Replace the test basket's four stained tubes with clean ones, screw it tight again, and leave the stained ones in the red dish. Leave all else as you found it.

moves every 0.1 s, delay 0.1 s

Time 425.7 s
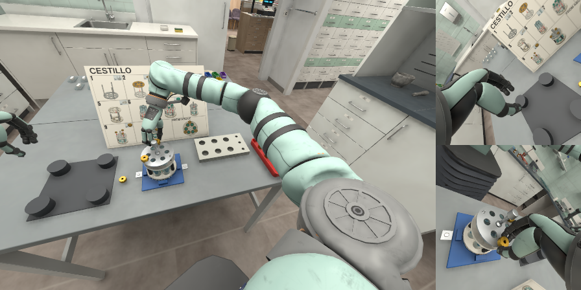C545 R455596344500600500459500409017t512524605i520554605m506553605e529553338 L393574313500600500528500404028t513481605i520441606m505440606e385515218

R502499499500541500500t501511497i499496498m500496498
R502498499500549500500t502510497
R502498498500551500500t503510497i499495499m500496499
R501498498500551501500
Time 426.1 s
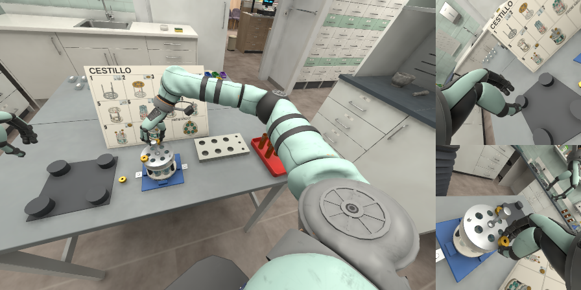C545 R455596343501600500414501448015t511526604i520554605m506553605e542554339 L393574312500600500528500404028t513481605i520441606m505440606e385515218

R500498498500551501500i499494499
R500498497500551501500
R500498497500551501500
R499498497500551501500
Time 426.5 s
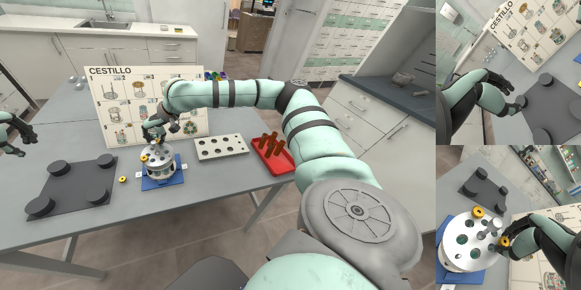C545 R455596344501600500403501523015t512526604i520554605m506552605e551546339 L393574313500600500528500404028t513481605i520441606m505440606e385515218

R499498497501547500500
R499497498501529501500
R499497498501511501500
hold
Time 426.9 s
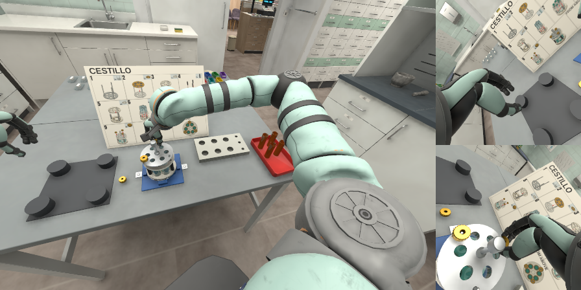C545 R455596343499600500429500570015t511526604i520554605m506552605e546541339 L393574313500600500528500404028t513481605i520441606m505440606e385515218

hold
hold
R500498499500499499500t502505499i500497499m500498499
R500498499500494499500t500501500i500499500m500499500
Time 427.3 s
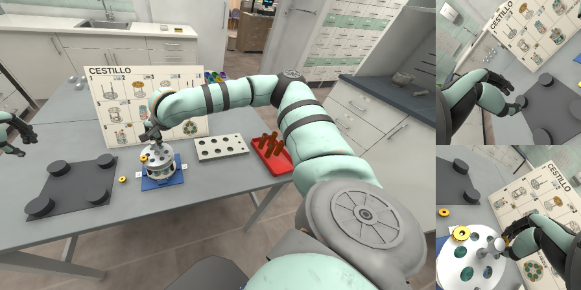C545 R455596343500600500429500571015t511526604i520554605m506552605e545541339 L393574313500600500528500404028t513481605i520441606m505440606e385515218

R500498498500477500500t500499500i500501500m500501500
R500498498500459500500t500499500i500502500m500502500
R501499499500451500500t500499500i500502500m500502500
R501499500500450501500
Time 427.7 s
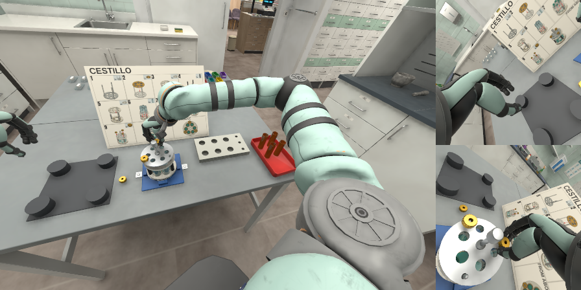C545 R455596343501600500406501534019t511523604i520555605m506555605e550543339 L393574313500600500528500404028t513481605i520441606m505440606e385515218

R500498500500450501500
R500498500500449500500
R500499500499449500500t501500500m500501500
R500499499499449500500
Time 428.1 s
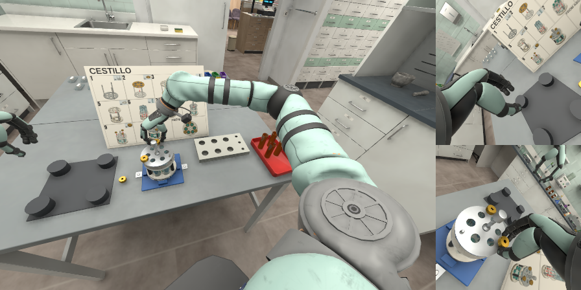C545 R455596344500600501408501460020t511523604i520556605m506555605e548550340 L393574313500600500528500404028t513481605i520441606m505440606e385515218

R500499498500449500500
R500499498500452500500
R500498498500470499500
Rt500499500
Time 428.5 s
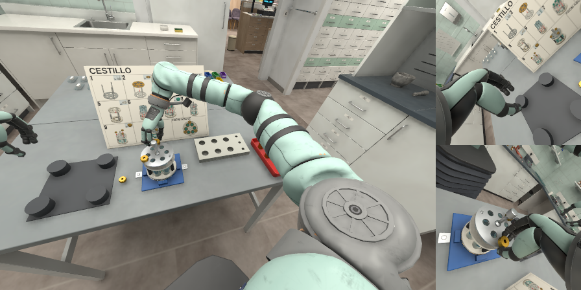C545 R455596344499600499457499410020t512523604i520557606m506556605e532555339 L393574313500600500528500404028t513481605i520441606m505440606e385515218

hold
R502499499501500500500
Rt501499500
hold
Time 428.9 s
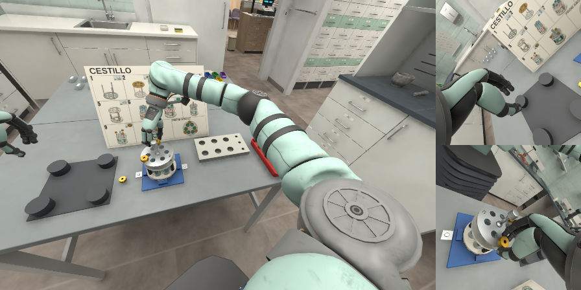C545 R455596344499600500460500408021t512522604i520557606m506556605e529554338 L393574312500600500528500404028t513481605i520441606m505440606e385515218

Rt501502500i500496500m500497500
Rt500505500i500495500m500495500
Ri500497500
R501498499500501500500t500501500m500499499
R501499499500505500500t501504499i499496499m500498499
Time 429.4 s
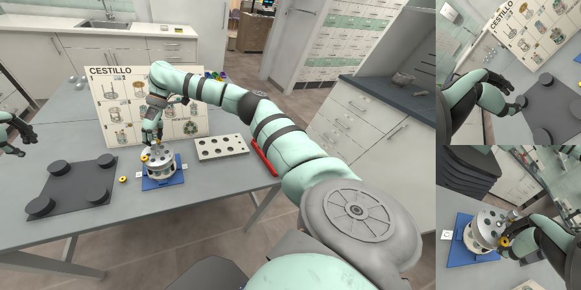C545 R455596344500600500460500408017t512524605i521554606m506553606e529554338 L393574313500600500528500404028t513481605i520441606m505440606e385515218

R502499499500522500500t501507498i499495498m499497498e518498504
R502498499500540500500
R502498499500549500500t502507498
R502498499500551501500t502508498i499495499
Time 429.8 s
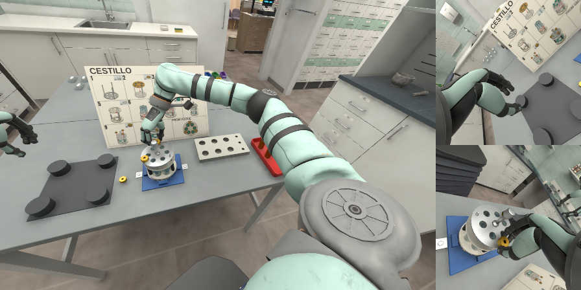C545 R455596343501600500433501426015t512525604i520553605m505552605e538553339 L393574313501600500528500404028t513481605i520441606m505440606e385515218

R501498499500551501500t503509497i499494498m500497499
R501498498500551501500
R500498497500551501500t503509497i499493498m500496499
R500498497500551501500t503509498
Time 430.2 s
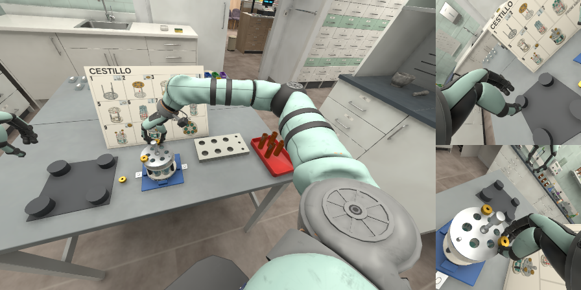C545 R455596344501600500400501494014t512526604i521554605m505552604e551546339 L393574313500600500528500404028t513481605i520441606m505440606e385515218

R500498497500551501500
R499497497500547501500
R499497498501529501500
R499498498501511500500
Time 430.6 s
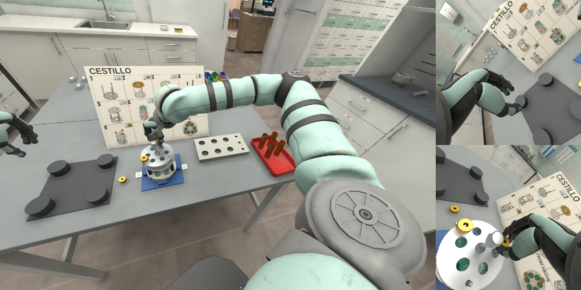C545 R455596343500600499423501564014t511525604i521553605m505551605e547540339 L393574313500600500528500404028t513481605i520441606m505440606e385515218

hold
hold
hold
R500498498500499500500t502506499i499497500m500499500
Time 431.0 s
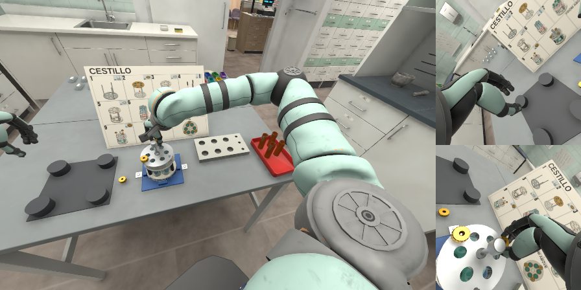C545 R455596343500600500429500571014t511525604i521553605m505551605e545539339 L393574313500600500528500404028t513481605i520441606m505440606e385515218

R500498498500494500500t500501500i500499500m500499500
R500498498500477500500t500499500i500501500m500501500
R500499498500459500500t500498500i500501500m500502500
R501499499500451500500t501498500i500502500m500502500
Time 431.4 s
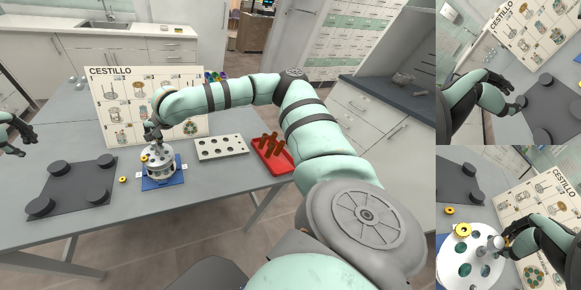C545 R455596343500600500419501559016t511524604i521554606m505552605e548540339 L393574313500600500528500404028t513481605i520441606m505440606e385515218

R501498500500450500500
R500498500500450501500
R500498500500449501500m500500499
R500499500500449500500m500501500
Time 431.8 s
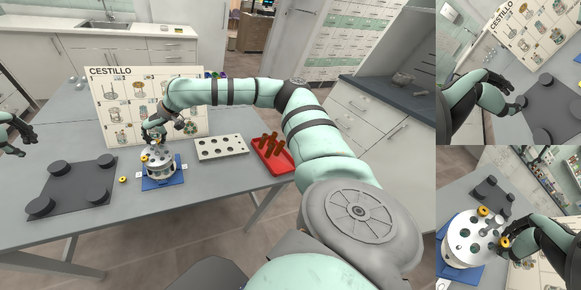C545 R455596343501600500401501487020t512522604i521556606m505554605e550546340 L393574313500600500528500404028t513481605i520441606m505440606e385515218

R500499499499449500500i500501500m500502500
R500499498500449500500
R500499498500452500500
R500498498500470499500t501500500m501501500
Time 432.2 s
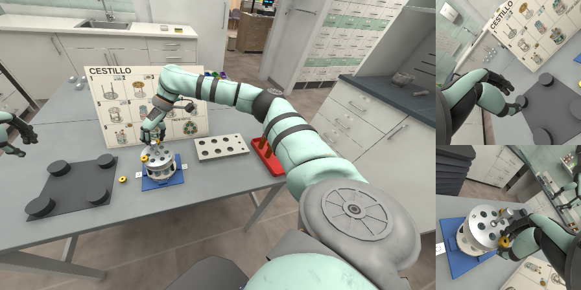C545 R455596344499600500438499422021t512522604i521557606m505556605e536553339 L393574313500600500528500404028t513481605i520441606m505440606e385515218

R501498499501490499500
hold
R502499499i499500499
hold
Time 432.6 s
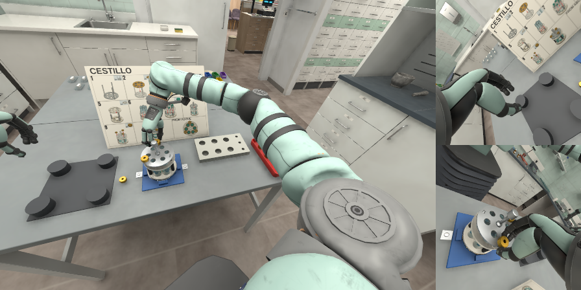C545 R455596344499600499460499408022t512522604i521557606m505557605e529554338 L393574313500600500528500404028t513481605i520441606m505440606e385515218

hold
Rt500505500i500496500m500496500
Ri500497500
Ri500499500m500496500
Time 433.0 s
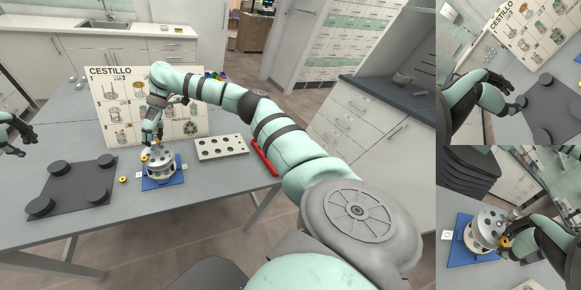C545 R455596344500600500460500408020t512523604i520556605m505556605e529554338 L393574313500600500528500404028t513481605i520441606m505440606e385515218

R501498499500504500500m500500499
R501499499500522500500t501506498i499498499m500499499e518497504
R502499499500541500500t501505498
R502498498500549500500t501505499i500497500m500498500
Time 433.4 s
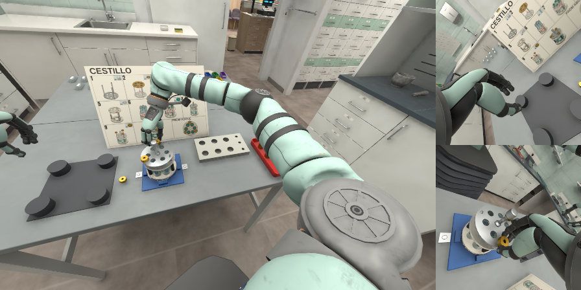C545 R455596344500600500447500415017t512525605i520555605m506554604e533553339 L393574313501600500528500404028t513481605i520441606m505440606e385515218

R502498498500551500500t502506499m500498500
R501498498500551501500t503507498i500496499m500497499
R500498498500551501500t503508498i499495499
R500498497500551501500t503509498m500496499
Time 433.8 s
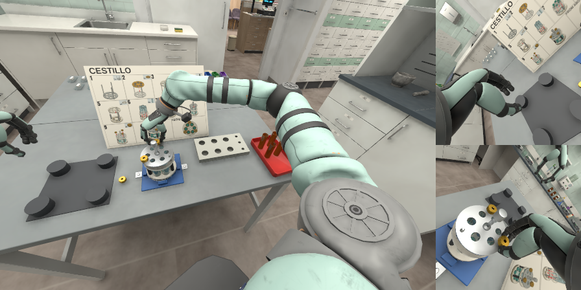C545 R455596344501600500403501475015t511526604i520555605m506553605e549547339 L393574312500600500528500404028t513481605i520441606m505440606e385515218

R500498497500550501500t504510497i499495499
R500498497500550501500
R499497497501548500500
R498497498501530501500
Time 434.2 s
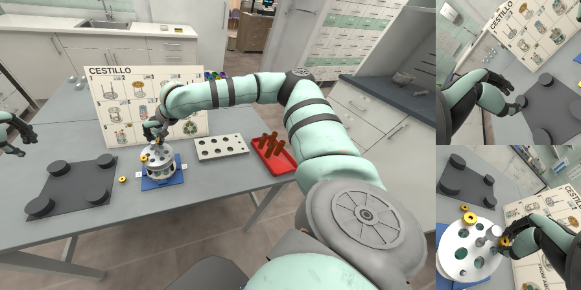C545 R456596343500600499413501549014t511527604i520554605m506552605e549539339 L393574313500600500528500404028t513481605i520441606m505440606e385515218

R498497498501511501500
hold
hold
hold
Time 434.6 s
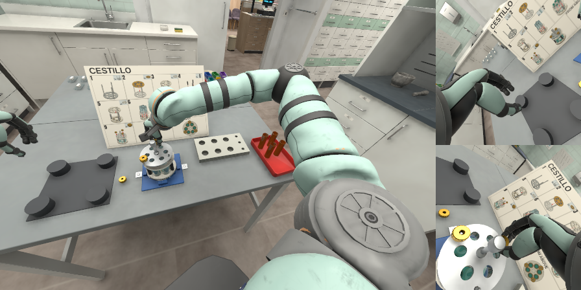C545 R455596343499600499429500571014t511527604i520555605m506552605e545537339 L393574313500600500528500404028t513481605i520441606m505440606e385515218

R500498498501499500500t503505499i499497499m500498499
R500498498500494499500t500501500i500499500m500499500
R500498498500477499500t500499500i500501500m500501500
R500499498500459500500t500499500i500502500m500502500
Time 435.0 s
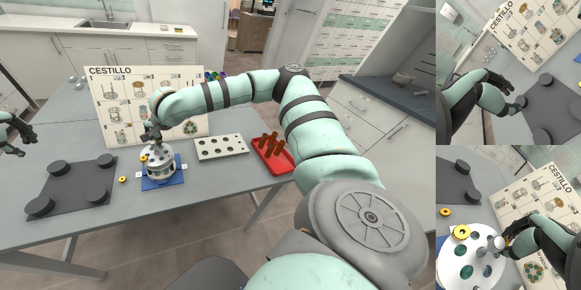C545 R455596343500600500427500568015t511526604i520555605m506553605e546537339 L393574313500600500528500404028t513481605i520441606m505440606e385515218

R500499499500451500500t500499500i500503500m500503500
R500498500500450501500i500502500
R500498501500450501500t500499500
R500498500500449500500
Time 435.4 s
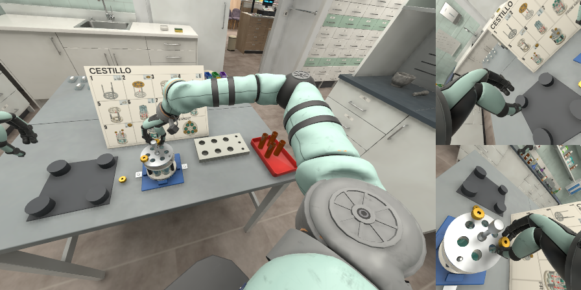C545 R455596343501600500400501507020t511524604i520557605m506556605e551542339 L393574313500600500528500404028t513481605i520441606m505440606e385515218

R500499499499449500500m500501500
R500499499499449500500t501499500i500499500
R500499498500449500500
R500498498500452500500t501499500
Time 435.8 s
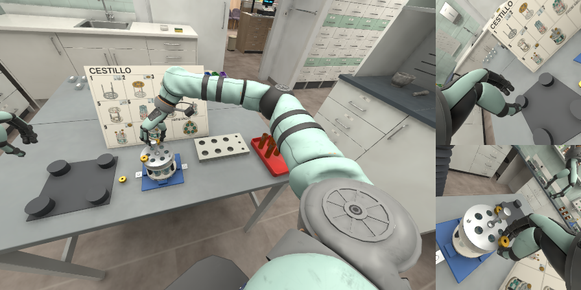C545 R455596344500600500424500435021t511523604i520557605m506557605e541551340 L393574313500600500528500404028t513481605i520441606m505440606e385515218

R500498498500470500500
hold
hold
Rt501500500
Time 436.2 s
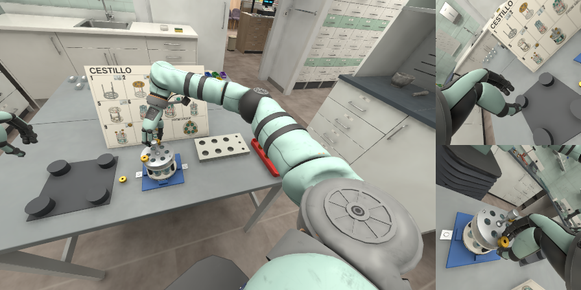C545 R455596343499600499460499408022t512522604i520557605m506557605e530553338 L394574312501600500528500404028t513481605i520441606m505440606e385515218

hold
hold
Rt500505500i500495500m500495500
hold
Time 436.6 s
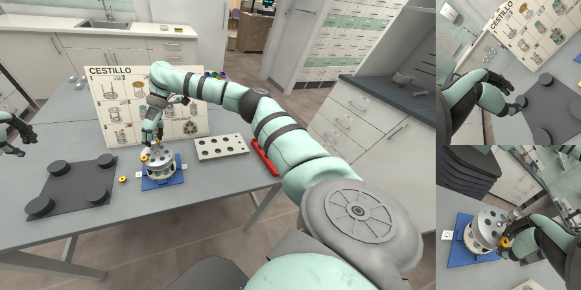C545 R455596343499600500460500408022t513522604i520557605m506557605e529553338 L393574313500600500528500404028t513481605i520441606m505440606e385515218

hold
R501498499500504500500t500503499i499498499m500500499
R501498499500522499500t501507497i499497498m500498498
R501499499500541499500t501509497i499496498
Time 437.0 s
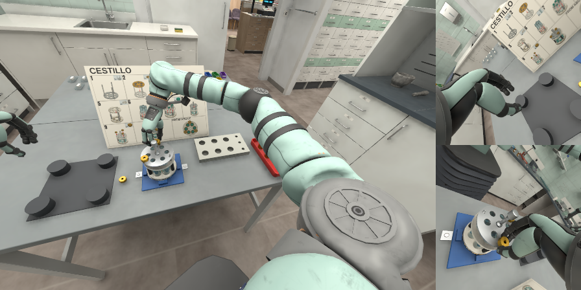C545 R455596343500600500458500409017t512524605i520554606m506554606e530553339 L393574313500600500528500404028t513481605i520441606m505440606e385515218

R502498499500549501500m499497499
R502498499500551501500t502509498i499495499
R501498499500551501500m500496499
R500498498500551501500i499494499e518474498
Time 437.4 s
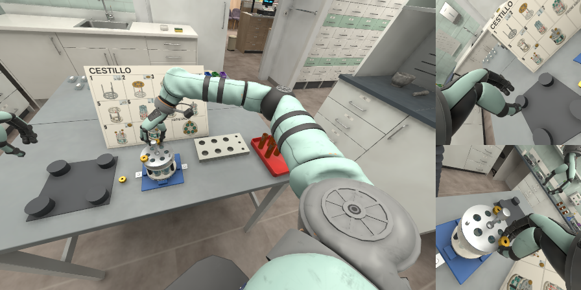C545 R455596343501600500410501457015t512526604i520554605m505553605e546550340 L393574312500600500528500404028t513481605i520441606m505440606e385515218

R500498498500551501500
R500498498500550501500
R500498498500550500500
R500498498501548500500
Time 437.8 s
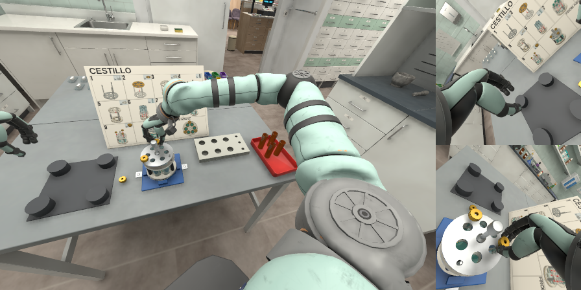C545 R455596343500600499405501532015t512525604i520553605m506553605e550540339 L393574313500600500528500404028t513481605i520441606m505440606e385515218

R500497498501530501500
R500497499501510501500
R500498499501502500500
hold
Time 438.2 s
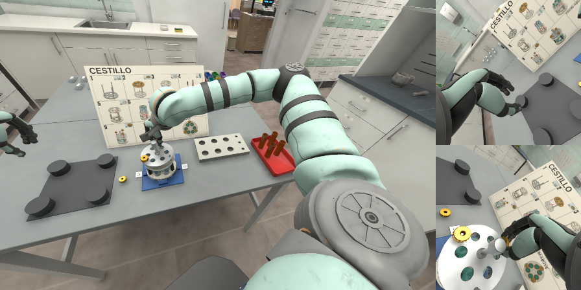C545 R455596343499600499429500570015t512525604i520553605m506553605e545537339 L393574313500600500528500404028t513481605i520441606m505440606e385515218

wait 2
Rt503510497
Rt502505499i500498499m500498499
R500498499500499500500t500499500i500501500m500499500
R500498499500487500500m500501500
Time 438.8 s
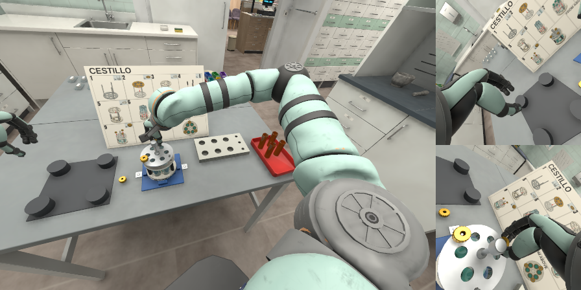C545 R455596343500600500429500570016t512525604i520553605m506553605e545537339 L393574313500600500528500404028t513481605i520441606m505440606e385515218

R500498498500467499500t500499500i500502500m500502500
R501499499500454499500t500499500i500502500m500503500
R502499500500450500500i500502500
R501498500499449501500t500499500
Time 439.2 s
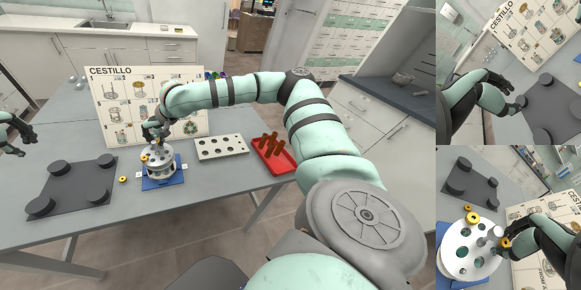C545 R455596343501600500403501526020t512523604i520556605m506556605e550539339 L393574313500600500528500404028t513481605i520441606m505440606e385515218

R500498500499449501500i500501500
R500499500499449501500t501499500
R500499499499449500500
R500499498499449500500t501500500
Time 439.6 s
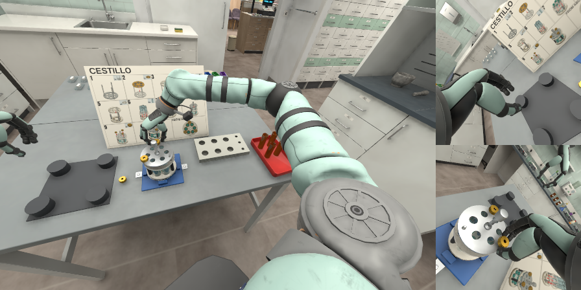C545 R455596344500600500413500451022t512522604i520557605m506556605e547548340 L393574313500600500528500404028t513481605i520441606m505440606e385515218

R500499498500449500500
R500499498500461500500
R500498498500481500500
R501498498
